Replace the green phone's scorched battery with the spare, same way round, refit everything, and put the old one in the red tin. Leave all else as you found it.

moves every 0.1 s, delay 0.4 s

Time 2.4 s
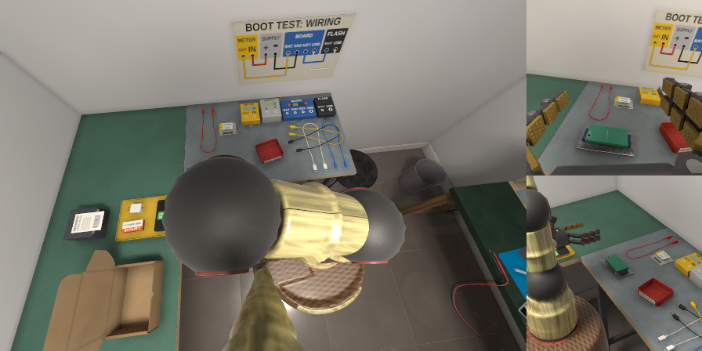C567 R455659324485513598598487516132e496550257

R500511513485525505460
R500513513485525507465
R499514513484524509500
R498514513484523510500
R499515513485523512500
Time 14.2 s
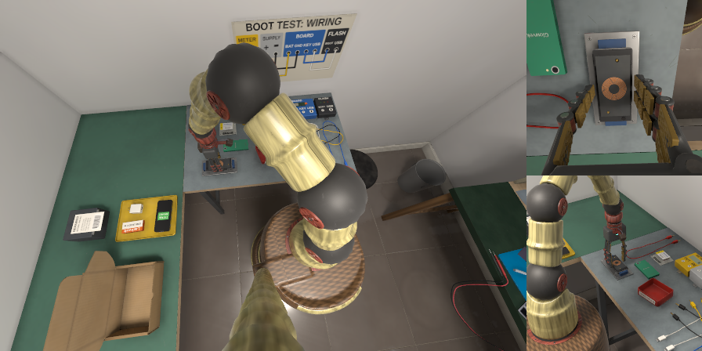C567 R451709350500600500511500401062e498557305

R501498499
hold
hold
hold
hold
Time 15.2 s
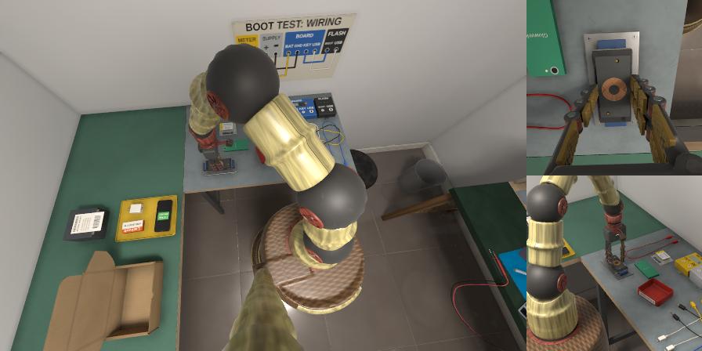C567 R451709350500600500511500401049e498557305

R471489496501500493500
R461496495501500491500
R457501495501500491500
R458506494501500491500
R461509494501500492500
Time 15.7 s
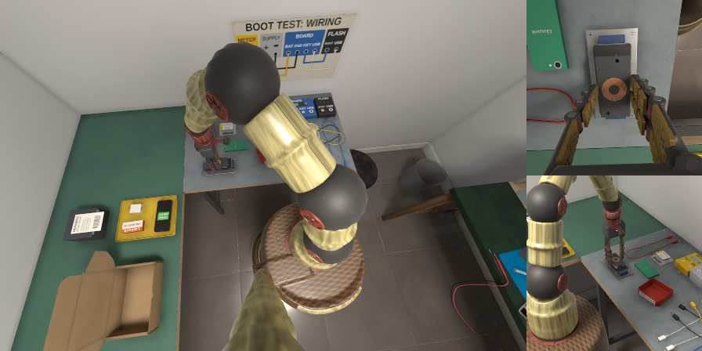C567 R447705349502600500511500401049e496556303

R470511495501499494500
R481512497501500497500
R492507498501500499500
hold
R502498499
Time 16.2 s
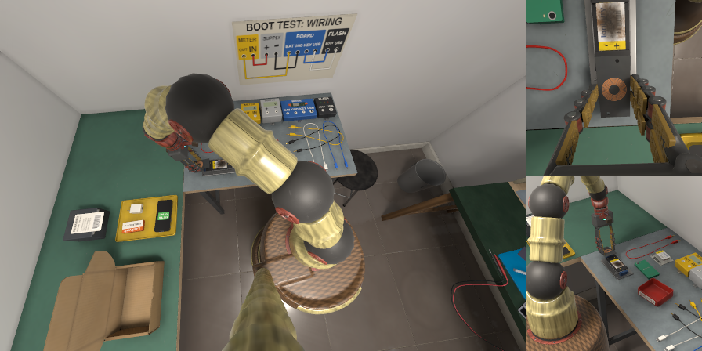C567 R426707347520598502511499401049e478569303

hold
hold
hold
R500498500
hold
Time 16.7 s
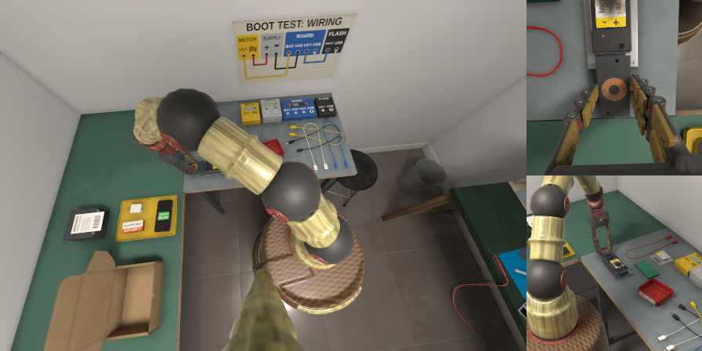C567 R420711346524597503512500401049e473574303

R501498500
hold
hold
R501501499
R500503499
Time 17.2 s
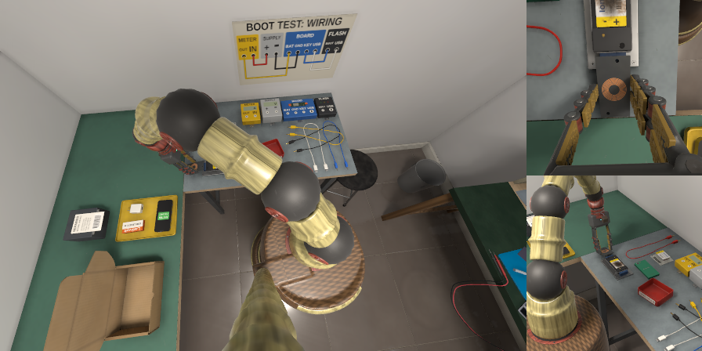C567 R420711346524597503512500401049e473575303

R501504499
R502503499
R503502499
R502501499500500500511
hold
hold
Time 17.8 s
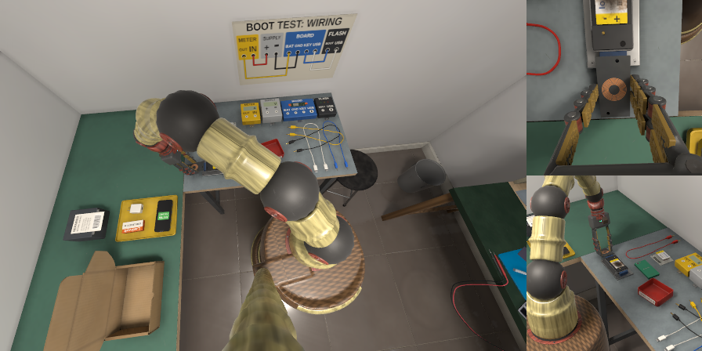C567 R420713346524597503512500401049e472576303

hold
hold
hold
hold
hold
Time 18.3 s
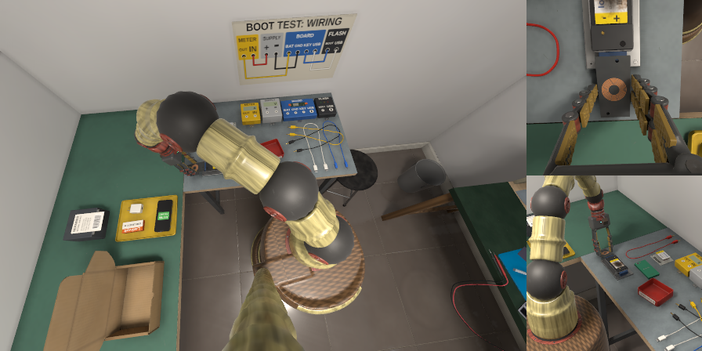C567 R420714346524597503512500401056e472577303

hold
hold
R502497499
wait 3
R506487500500500502490
R514477501500500503500
R529473503499500507500
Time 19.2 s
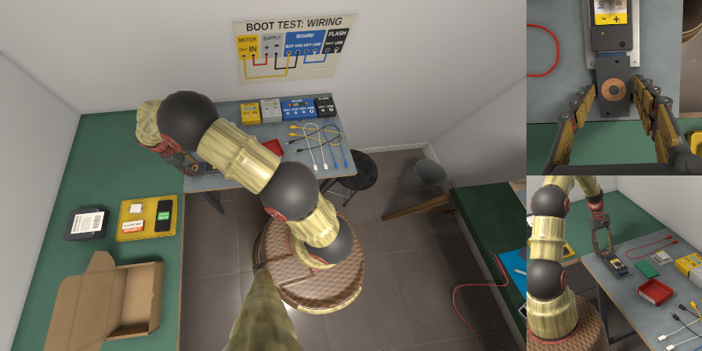C567 R420713346524597503512500401060e472576303

R544478504499500509500
R553484505498500511500
R552489505498500511500
R544496505499500509500
R532500503499500506500
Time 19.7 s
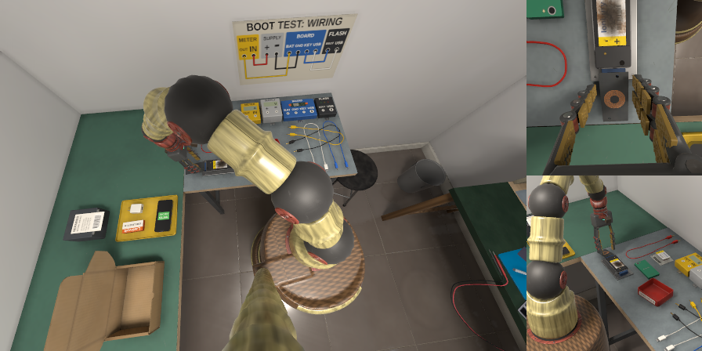C567 R429706347516599502512500401053e480567302

R517501501
R506499500
hold
R501498499
R502499499
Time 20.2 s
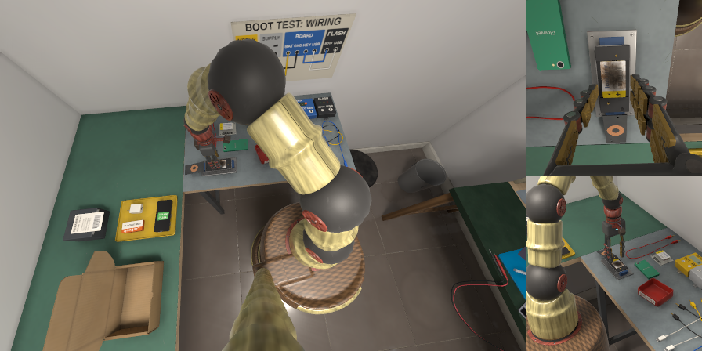C567 R450703350500600500512500401050e499554303

R502504500
R502509500
R502510500500501501500
R501509499
R502507499
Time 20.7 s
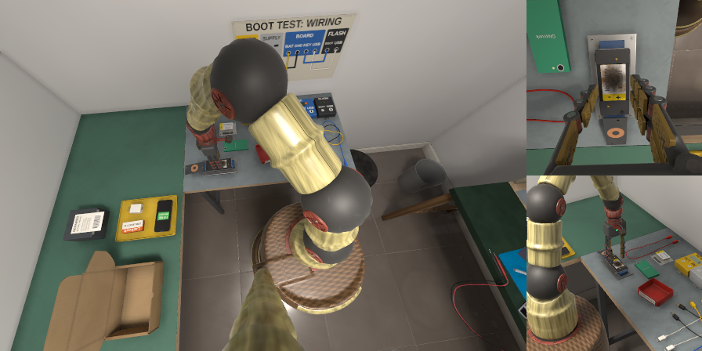C567 R451703350500600500512500401050e501554303

R502505499
hold
R501500499
R501499499501500500482
hold
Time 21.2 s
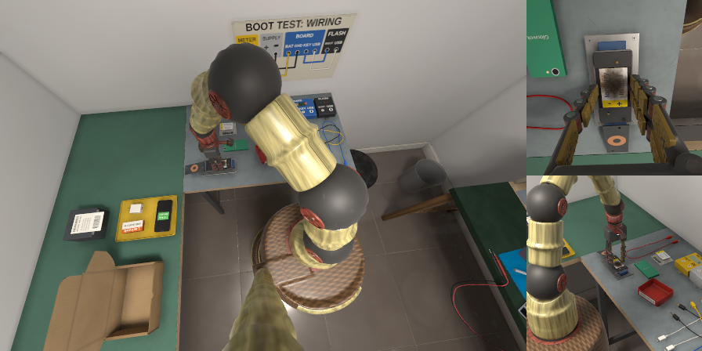C567 R452709350500600500511500401050e499557305

hold
hold
hold
hold
hold
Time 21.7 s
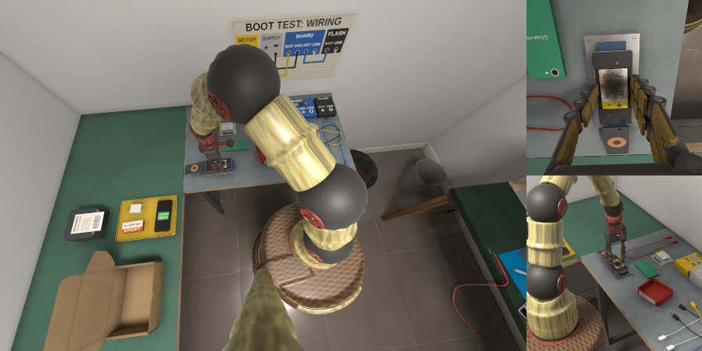C567 R452710350500600500511501401050e498557305

hold
hold
hold
hold
hold
R502488500
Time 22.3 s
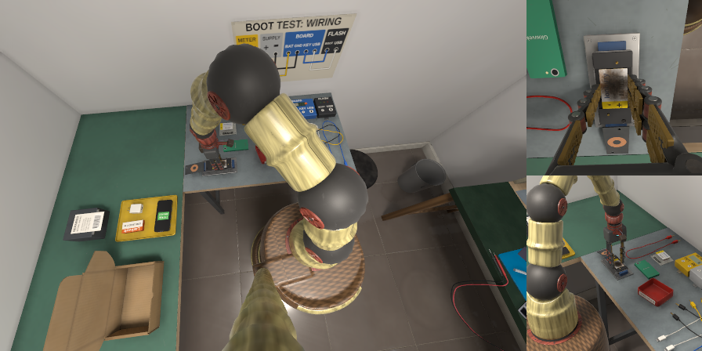C567 R452710350500600501511501401041e498557305

R505477501499499500500
R516469504500498500500
R529469507500497500500
R539475511500496500500
R544482514500495500500
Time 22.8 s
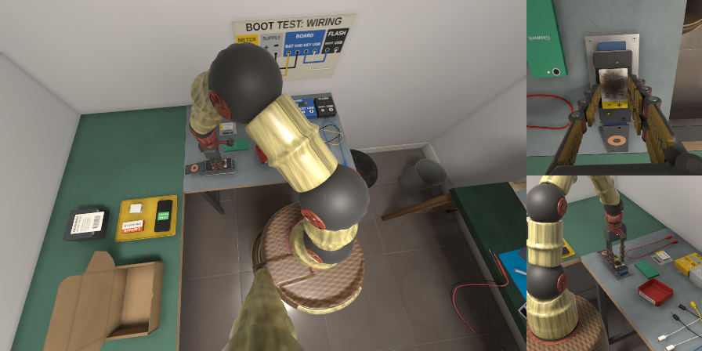C567 R452707350500600500511501401041e499556304

R546489515500494499500
R547492514500494499500
R548495514500495499500
R548498514500495499500
R548501514501494499500
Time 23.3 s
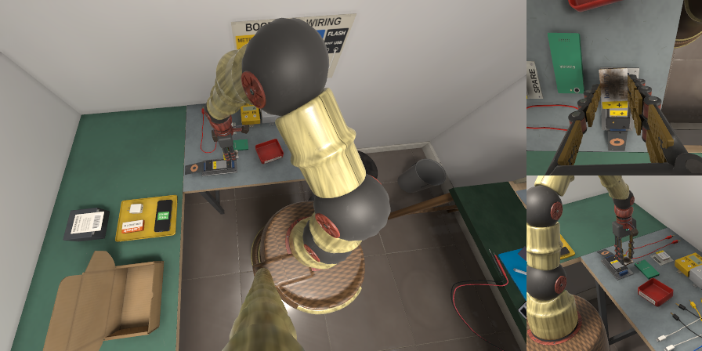C567 R469695356499600500519500402041e512547301

R548504514501494499500
R547508514500495499500
R544513513500495499500
R533517509501496499500
R521518505501498499500
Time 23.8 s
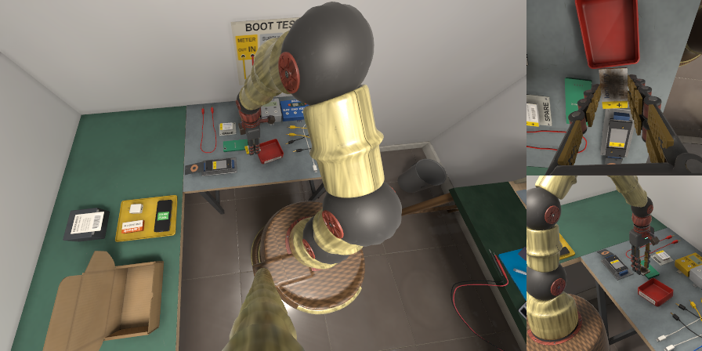C567 R494694363499600500529500404041e524545303

R510511502
R504503500
hold
hold
R501506500
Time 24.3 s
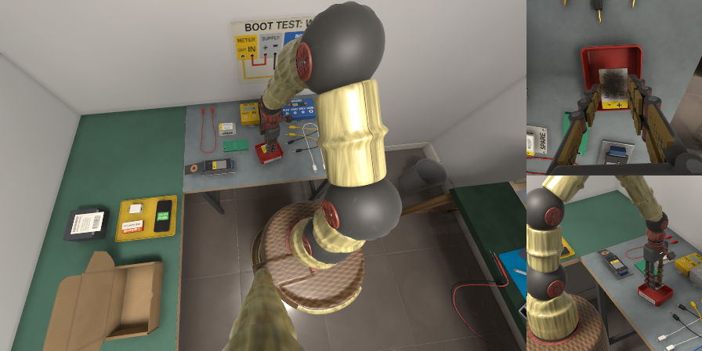C567 R511702368500600500535500406041e530548309

R500513501
R500517501
R501515500
R502514498
R502512498
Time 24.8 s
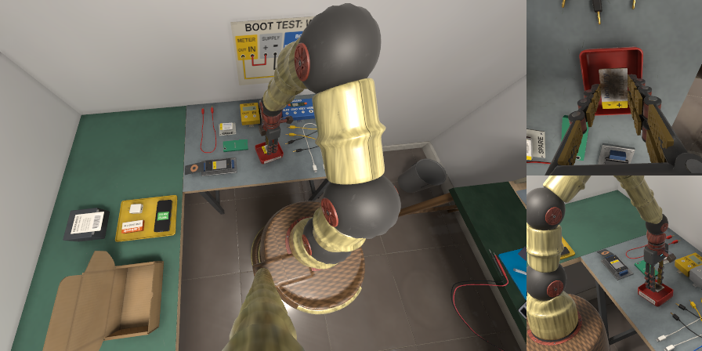C567 R512705369500600500535500406041e530549311

R501509499
R501505500500500501510
R501502500500500501507
hold
R501498499
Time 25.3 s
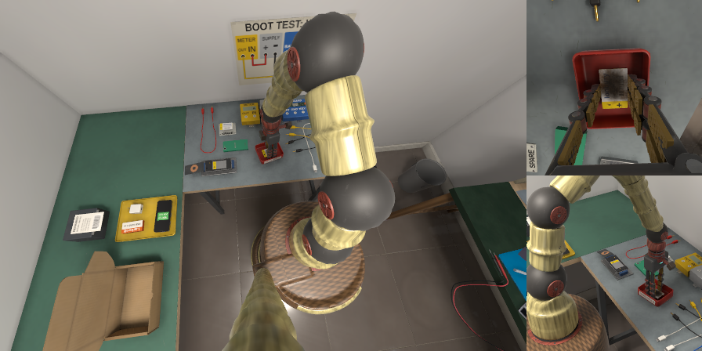C567 R512713369500600500535500406041e528554316

hold
hold
hold
hold
R501484499
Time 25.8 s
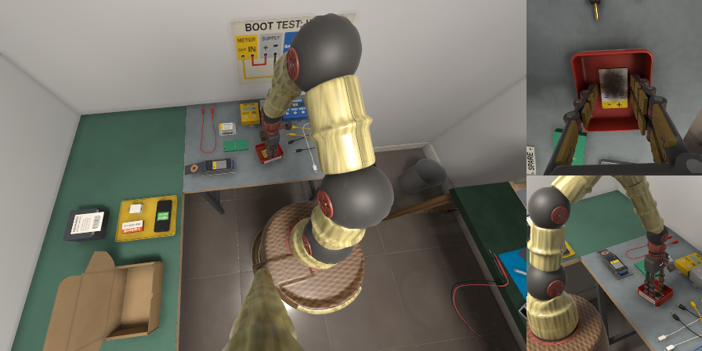C567 R512715369499600500535500406050e528555318

R499469500500500500508
R490460507500501500500
R479461514500503500500
R467468523500505500500
R460478528499506500500
R456486530499506500500
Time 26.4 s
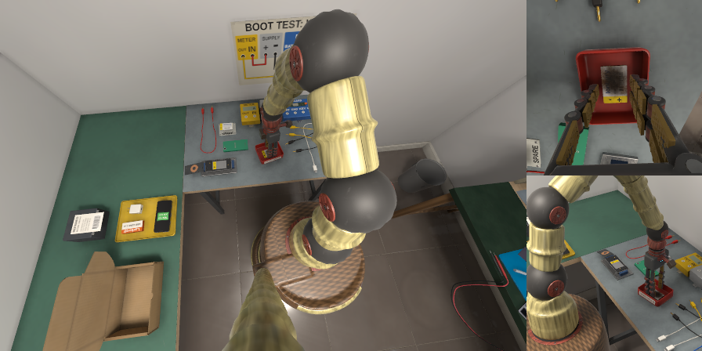C567 R511708369499600500535500406048e529552313

R455490531500506500500
R455493530501507501500
R455496529501507501500
R456500530500506501500
R456505530500506501500
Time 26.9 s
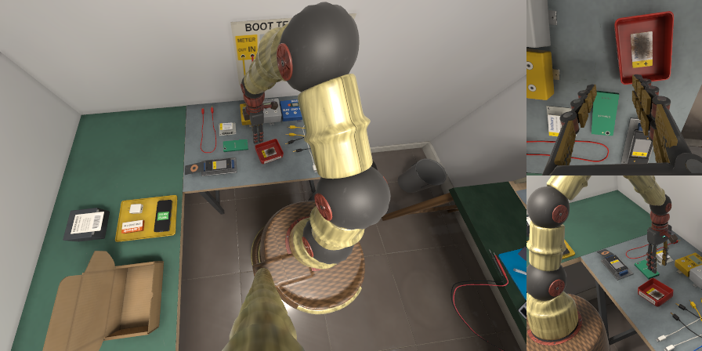C567 R493694382500600500527500404056e523550314

R457512530501506501500
R460519527501506501500
R472524518501504501500
R485525510501503501500
R496516503
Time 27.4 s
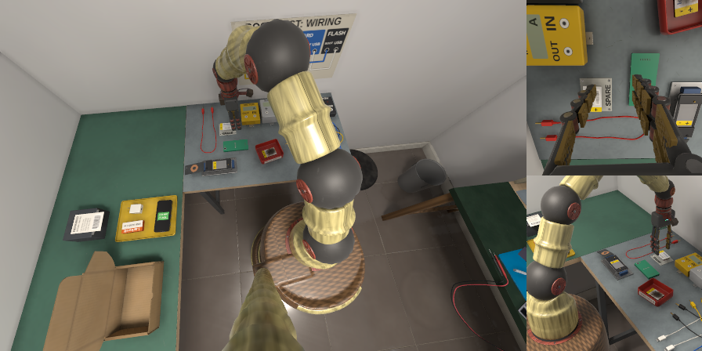C567 R468694398501600499515499401056e510562325

R501504500
hold
hold
R501505499
R501512499500499500500
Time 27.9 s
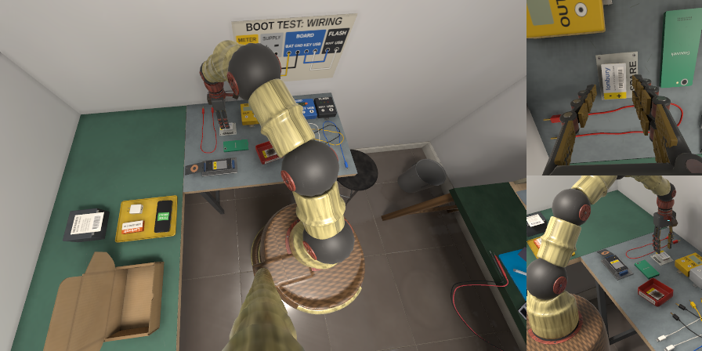C568 R455705407501600499507499400056e501576333

R502514499
R502511499
R502508498
R502505499
R501502499
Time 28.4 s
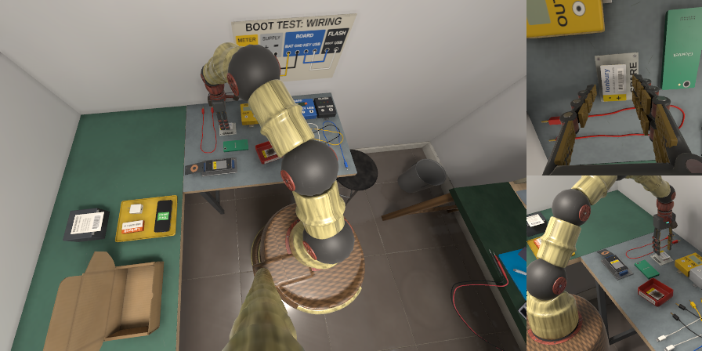C567 R455708407500600500508500400056e500577334

hold
hold
hold
R501498500501500500476
hold
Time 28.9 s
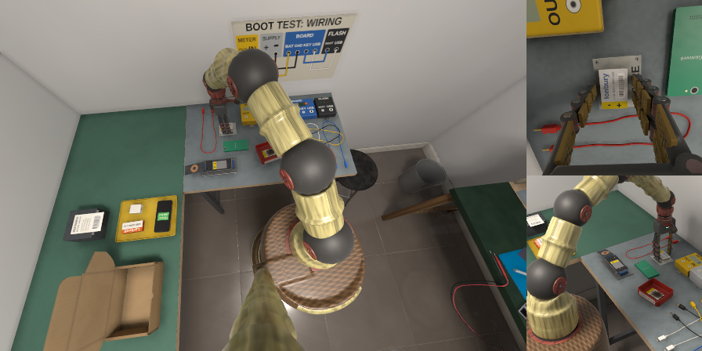C568 R455713407500600500508500400056e500580335

hold
hold
hold
hold
hold
hold
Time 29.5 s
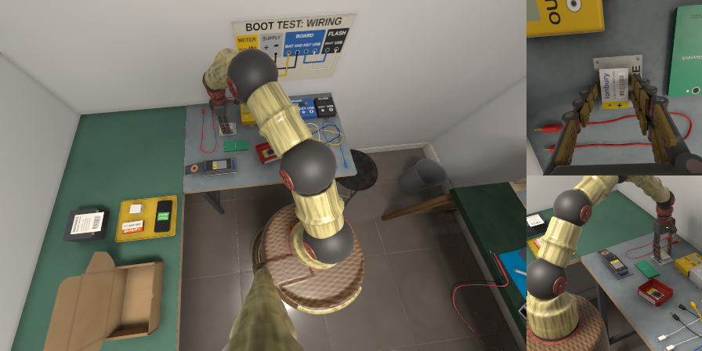C568 R455713407500600501508500400050e500580335

hold
hold
R501486495
R501474490
R500469477
R499473463499499500500
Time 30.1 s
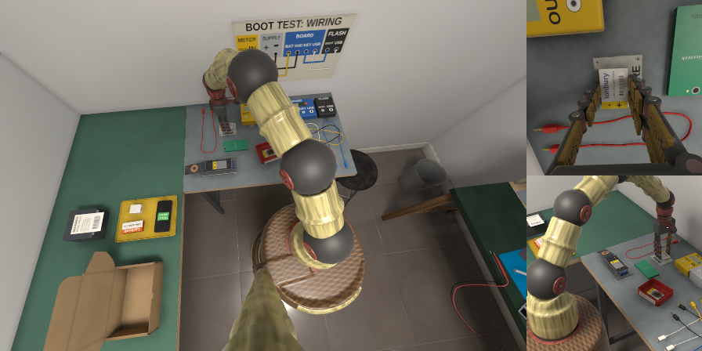C568 R455713407500600500508500400041e500580335

R498480454
R498487451499499500500
R498493451
R498496451
R498499450499499500500
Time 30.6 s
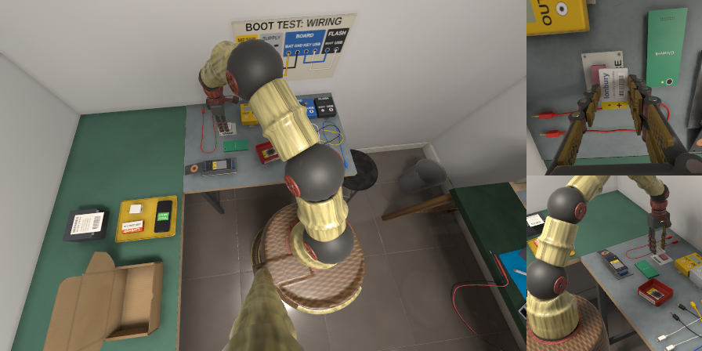C568 R455702397500600501509501400041e501569326

R498502450
R498505451
R498509454499499500500
R499513463
R500514476
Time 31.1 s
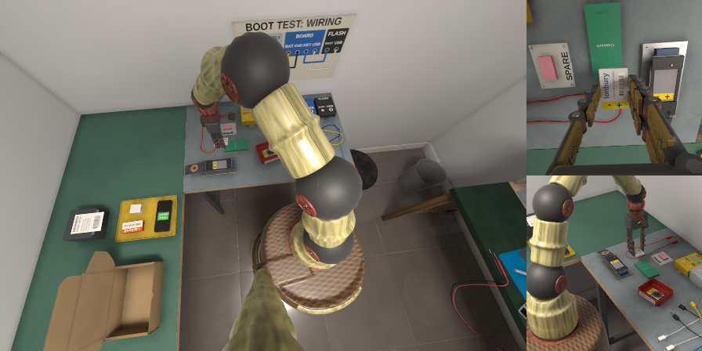C567 R453699371500600501510501401041e502558312

R501508488
hold
hold
R501501499
R501505499
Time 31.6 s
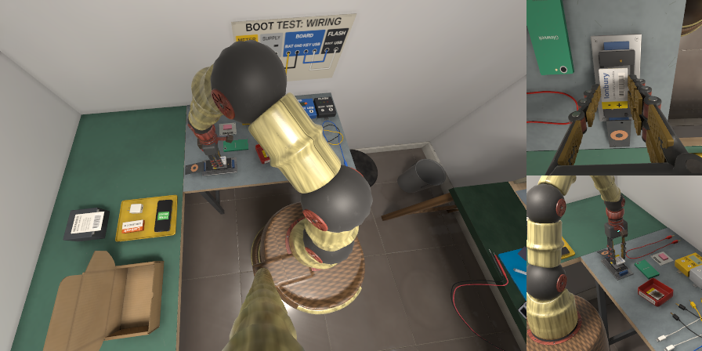C567 R451705351500600500512500401041e500556304

R501506500
R500503500
R501501499
R502500499
hold
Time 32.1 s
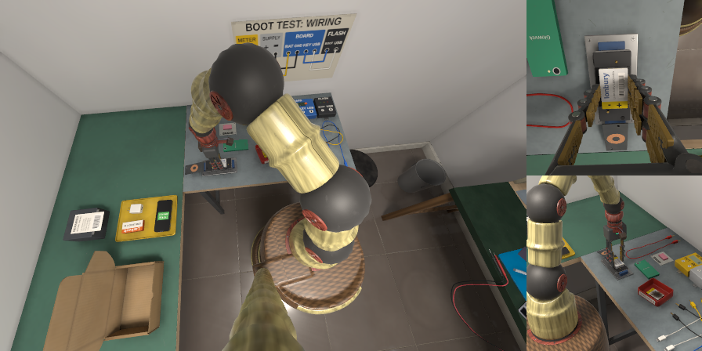C567 R452708350500600500512500401041e499557304

hold
R501499499501500500510
R501499499501500500509
R501498499
hold
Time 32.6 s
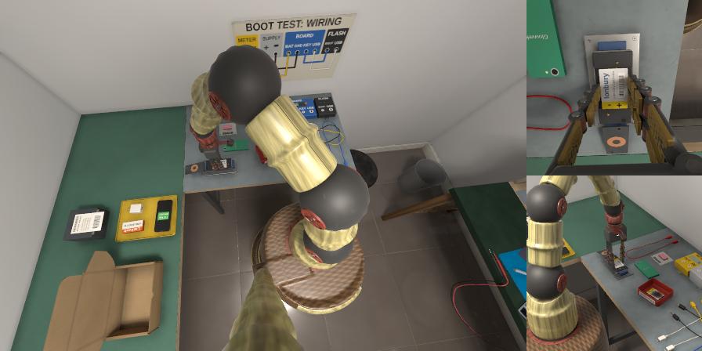C567 R452709350500600500512500401041e499558305

hold
hold
hold
hold
R494489498500500499514
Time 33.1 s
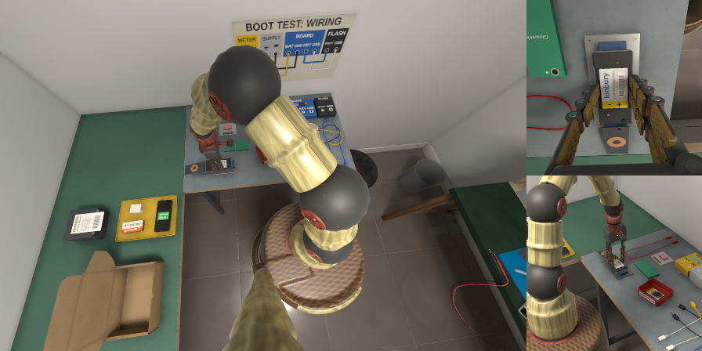C567 R452710350500600501512501401050e499557305

R484481497500500497500
R467483496501500493500
R454492494501500490500
R448500494501500489500
R449504494501500489500
R459507494501500492500
